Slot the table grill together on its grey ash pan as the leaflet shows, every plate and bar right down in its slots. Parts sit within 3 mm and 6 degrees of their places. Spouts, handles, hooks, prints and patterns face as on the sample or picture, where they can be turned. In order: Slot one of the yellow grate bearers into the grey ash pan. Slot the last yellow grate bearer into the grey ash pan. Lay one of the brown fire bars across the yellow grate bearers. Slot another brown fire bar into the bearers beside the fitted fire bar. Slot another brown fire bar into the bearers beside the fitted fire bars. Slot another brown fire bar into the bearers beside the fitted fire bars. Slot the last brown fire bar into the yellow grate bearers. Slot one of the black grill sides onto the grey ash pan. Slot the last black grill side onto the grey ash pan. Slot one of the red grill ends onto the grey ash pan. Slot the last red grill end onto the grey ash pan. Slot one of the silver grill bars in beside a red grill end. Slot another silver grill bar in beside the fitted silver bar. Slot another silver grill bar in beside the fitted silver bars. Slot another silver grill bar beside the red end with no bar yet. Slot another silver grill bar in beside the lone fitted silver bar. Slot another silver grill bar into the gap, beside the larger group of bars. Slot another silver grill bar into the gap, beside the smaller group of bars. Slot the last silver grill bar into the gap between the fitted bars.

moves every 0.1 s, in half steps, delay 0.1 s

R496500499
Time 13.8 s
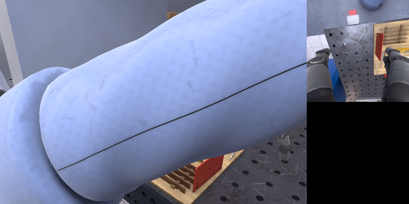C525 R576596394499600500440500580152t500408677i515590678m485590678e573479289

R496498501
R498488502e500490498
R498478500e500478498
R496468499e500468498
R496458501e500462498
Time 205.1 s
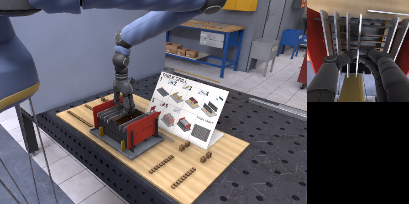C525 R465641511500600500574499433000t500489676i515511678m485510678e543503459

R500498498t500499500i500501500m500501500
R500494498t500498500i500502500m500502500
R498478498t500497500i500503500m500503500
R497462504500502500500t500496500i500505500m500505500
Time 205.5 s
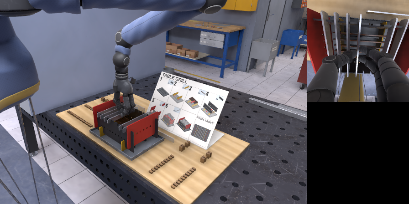C525 R466640511500600500574499433003t500487677i515512678m485512678e543503459

R500458526500514500500t500496500i500504500
R501462553500530500500
R501476577498542500500e483478542
R502488594498550500500e477482555
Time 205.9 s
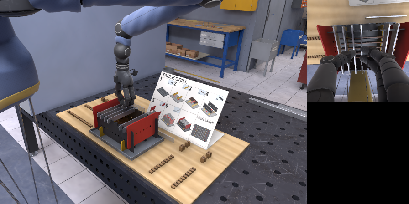C525 R466631519500600500562500422011t500483677i515516678m485516678e543498460

R503492604498554498500
R503492600498554498500
R504492598498552498500
R504494594500552500500e471500550
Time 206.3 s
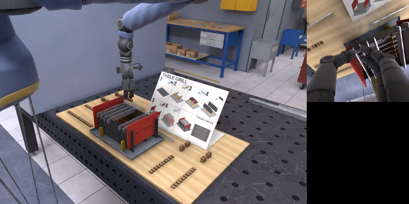C525 R468629542500600497526497403012t500482677i515517678m485517678e537497474

R503512590500548500500
R502532582498544498500
R503550580498542498500
R502562582500542500500
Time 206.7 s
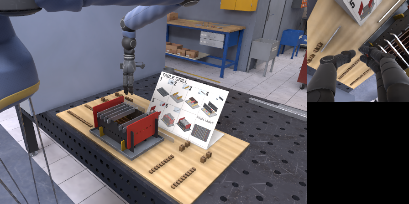C525 R469633561499600495489495401012t500482677i515517678m485517678e529500487

R503566580500544500500
R503566580500544498500
R503564578502542498500e453550551
R503562576502542498500
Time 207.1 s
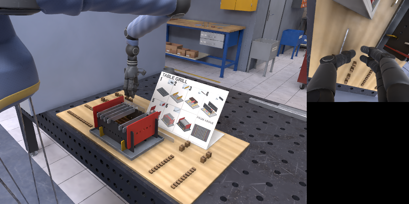C525 R471648580497600493457493410012t500482677i515517678m485517678e520512499

R503556567502536498500
R501548553502528498500
R502536535504520499500
R501528518504512499500
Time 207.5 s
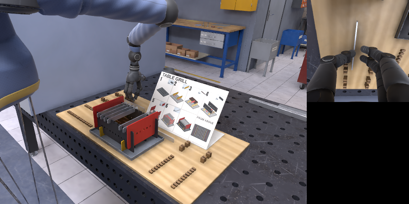C525 R472659594496600494435493424012t500482677i515517678m485517678e510522508

R499520506
R498510502
R496504499
R496504497
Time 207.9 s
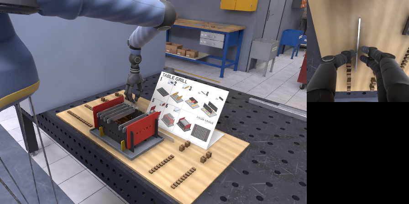C525 R472663596496600495432494427012t500482677i515517678m485517678e508526510

hold
hold
hold
R498510500
R496522499500502500500
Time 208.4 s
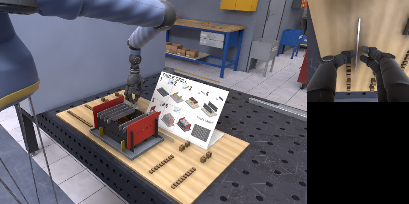C525 R472663595496600496433494426012t500482677i515517678m485517678e508526509

R496526499
R498524500
R498516498
R498506498
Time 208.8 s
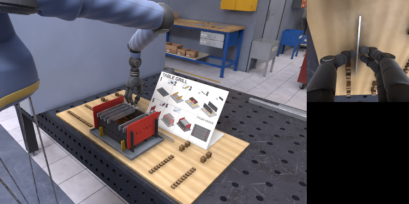C525 R472669596496600495432494427012t500482677i515517678m485517678e506529510

hold
R498500500
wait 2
R498502498t500504500i500496500m500495500
Rt500505500
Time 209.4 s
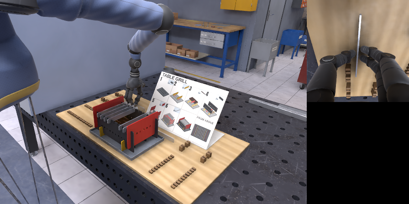C525 R472670596496600496432494427012t500482677i515517678m485517678e506530510

R498502500t500505500i500496500m500495500
R498502500t500505500i500495500m500494500
R498504500t500505500i500495500m500495500
Rt500500499i500495500m500499500
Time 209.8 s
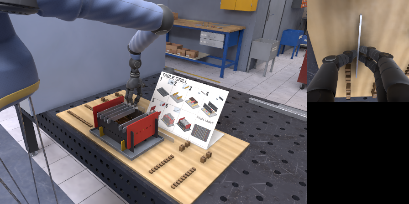C525 R472670596496600496432494427001t500488677i515512678m485511679e506530510

Rt500503498i500499499m500497498
R496500497t500508496i500496498m500494497
R496498497t500513494i500494496m500491496
R498494498i500492496
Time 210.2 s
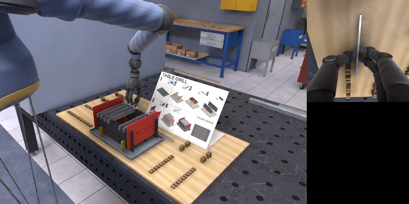C525 R472670595496600495432494427000t500488676i515511678m485510678e506530510

R499476494500502500500m500491496
R498456486500506500500
R501440460500518500500t500511496e541464471
R501430433498530500500
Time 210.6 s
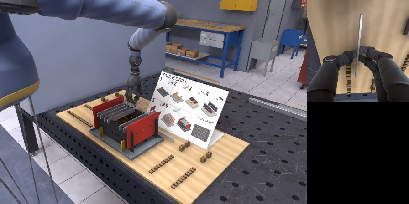C525 R472663593496600496429494430000t500489676i515511677m485510678e509527508

R502426419498536500500
R502424417500540500500
R500426417500540500500
R500426419498538500500
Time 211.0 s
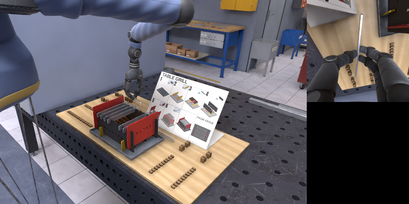C525 R473647576496600498412496453000t500489676i515511678m485510678e523520493

R501428421498538500500e545466439
R501434421498538500500e540448444
R501456413498540498500e536448445
R500482405498544498500e535476437
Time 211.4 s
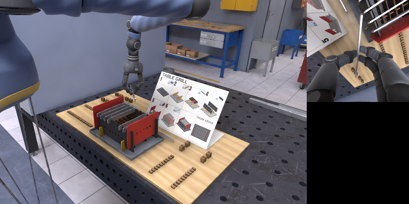C525 R473632558497600500402497480000t500489676i515511678m485510678e534511478

R502496395498550498500e534498429
R503500389496552497500e535502423
R503500389498552498500
R502500391498552498500e526490427
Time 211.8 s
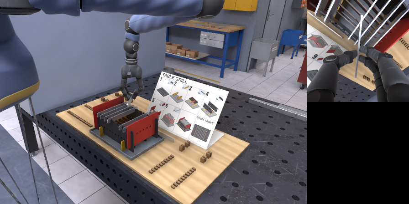C525 R474631535499600500402499518000t500489676i515511678m485510678e542508463

R502500391496552497500e526474431
R502500395496550499500e523486427
R501500409498544500500e521498424
R501504423498536500500e517500434
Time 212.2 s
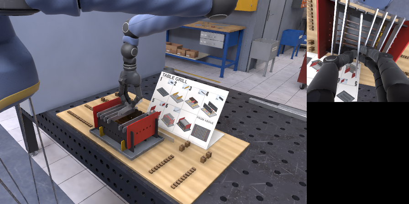C525 R475630511501600499416501554000t500489676i515511678m485510678e547506446

R500514449498524500500
R498520473498512500500
R497516491500506500500
R498512500500502500500
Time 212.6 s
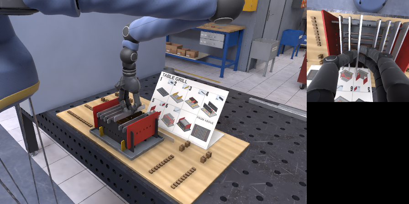C525 R476633502501600499426501567000t500489676i515511678m485510678e549508438

R498506500
R496502497
hold
hold
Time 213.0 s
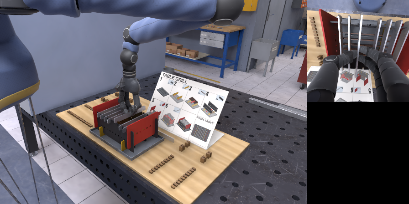C525 R475635502501600499426501568000t500489676i515511678m485510678e549509437

R498500500
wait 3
R498502498500498500500
R498508498502496500500
R498514498
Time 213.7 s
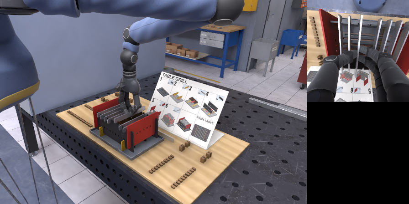C525 R476635502501600499426501567000t500489676i515511678m485510678e549509437

R498518500
R498520500
R496520499
R496514499
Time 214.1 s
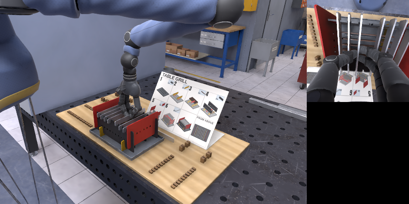C525 R476639502500600500425501566000t500489676i515511678m485510678e549511437

R498506498
R498502498
hold
hold
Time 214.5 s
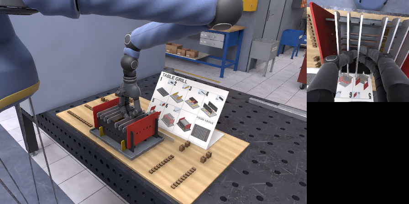C525 R476641502500600500425501566000t500489676i515511678m485510678e549513437

hold
hold
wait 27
R496500499t500506498i500495498m500495498
Rt500501500i500499500m500499500
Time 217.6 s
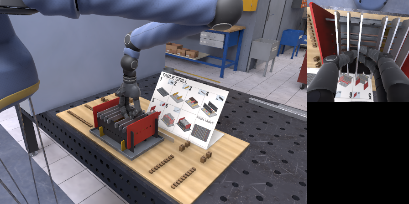C525 R476641502500600500425501566000t500489676i515511678m485510678e549513437

R496498501t500499500i500501500m500501500
R496494501t500497500i500503500m500503500
R496478501500498500500t500497499i500504499m500504499
R496460501500494500500t500495499i500505500m500505500e504472490
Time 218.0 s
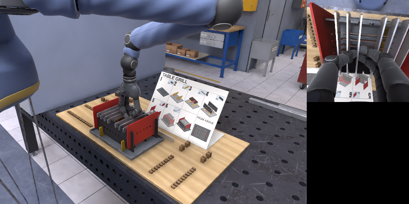C525 R476640502500600500425501566003t500487677i515513678m485512678e549512438

R501458506500476500500i500502500e504468490
R506466513500458500500t500497500
R507484517498450500500m500501500
R509498518500446500500i500500501
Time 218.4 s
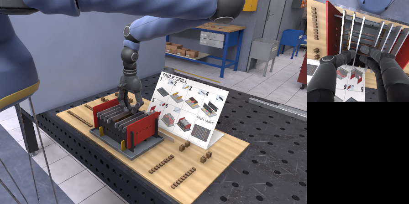C525 R476632504500600500414500552011t500482676i515516678m485516678e549507437

R509504518501446504500
R508502515501446508500e506492479
R509502516501446508500e505486485
R509502518500446510500
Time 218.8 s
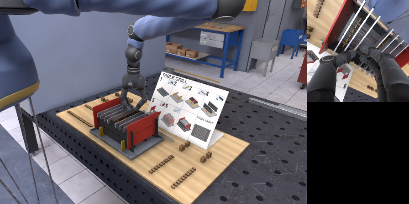C525 R479632508497600499401497513012t500482676i515516679m485517678e550506436

R507504519500446510500
R507504519498448510500
R509502518496446510500
R509502518496446510500
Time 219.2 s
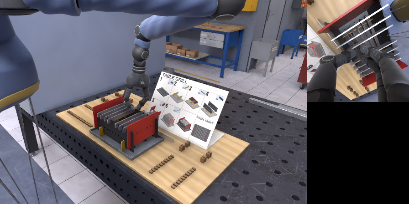C525 R481632512489599496405489472012t500482676i515516679m485517678e549506437

R507504519496446510500e492490533
R507504519495446507500e491486543
R507502519493448507500e487490553
R507502517493448507500e487492555
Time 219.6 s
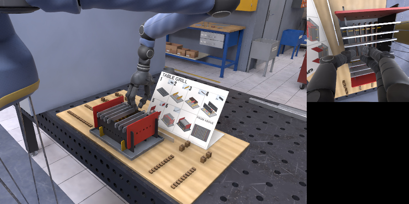C525 R483633516485598487426481436012t500482676i515516679m485517678e548504445

R507502521493446505500e481488564
R507506517491446503500e478486571
R505504519491446503500
R505504519489448502500e466460583
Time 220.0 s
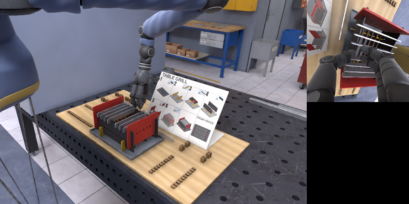C525 R486634520488596475459473413012t500482676i515516679m485517678e543502459

R505504517490446500500e459460586
R507500521490446498500e460472578
R505504517490448498500e462490569
R505508517490446498500e463504563
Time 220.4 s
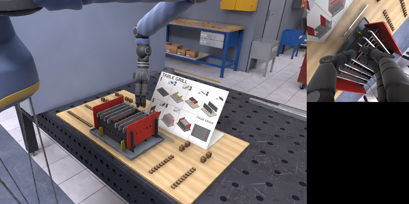C525 R488634525499594465498465406012t500482676i515516679m485517678e535495477

R506508515490446496500
R505510517492446497500
R503516517496446497500
R506528515500448498500
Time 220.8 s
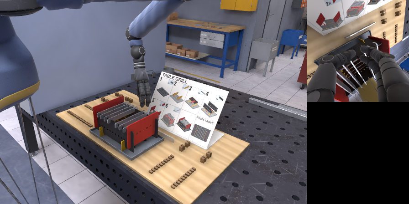C525 R490636529515591462535459416012t500482676i515516679m485517678e527495490

R506548515500448498500
R504564513500454498500
R503574507502472498500
R500576502e485542518
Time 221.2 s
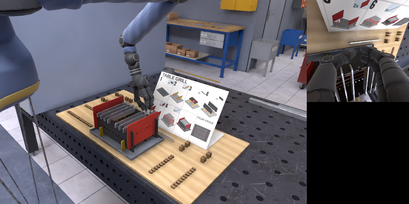C525 R492646532529591469564458436012t500482676i515516679m485517678e522499498

R498562498
R496540499
R496524497
R498510498
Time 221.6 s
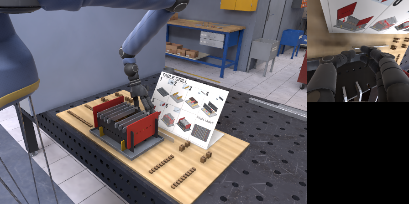C525 R493660533530591471567458438012t500482676i515516679m485517678e519507501

R498506498
hold
hold
hold
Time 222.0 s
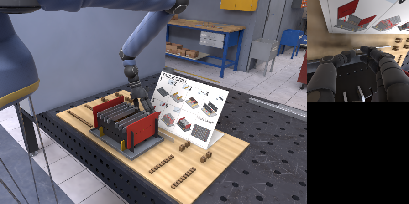C525 R493661533530591472566458438012t500482676i515516679m485517678e519508501

R496514499
R496528499
R498532498498500500500
R500528498
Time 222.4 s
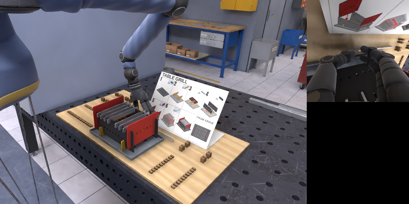C525 R492665532530591471566458438012t500482676i515516679m485517678e518510501

R505518493
R513510486
R517504481
R522500475
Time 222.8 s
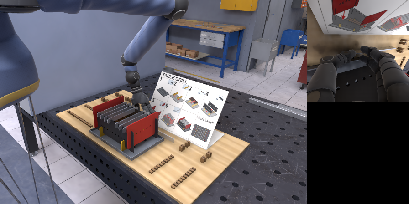C525 R495669531530591471566458438012t500482676i515516679m485517678e518513501

R530500469
R535500463
R537500462t500501500
R537500464
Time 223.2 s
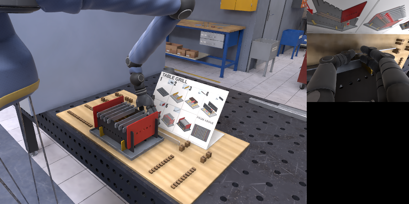C525 R502669524530591471567458438012t500481677i515516679m485517678e523512494

R537500464e537506447
R537500464e541516438
R532500467e531512450
R522498475t500502500e517498472
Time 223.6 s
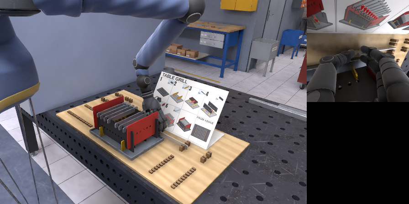C525 R510669516530591471567458438013t500481677i515516679m485517678e531514483

R508500489
R498496500
hold
Rt500499500
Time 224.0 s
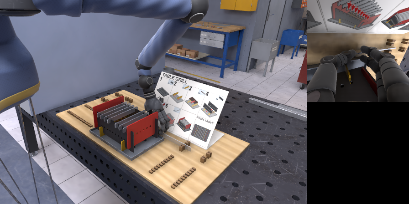C525 R512668514530591471567458438011t500483677i515516679m485517678e533514480

Rt500499500
hold
R498496500
R496480499
R496460499
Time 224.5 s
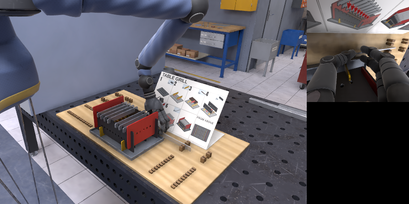C525 R513668514530591471566458438012t500482677i515516679m485517678e533513480

R503438494500506500500
R510428488502512500500
R517450481509524508500
R525480474516534515500
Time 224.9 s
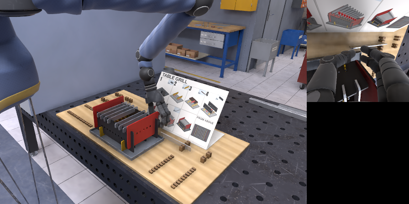C525 R514656513529591471564459435012t500482677i515516679m485517678e537506474

R529498470522542516500
R525506474524544516500
R520508475526544515500e537520364
R520506479527546511500e529528365
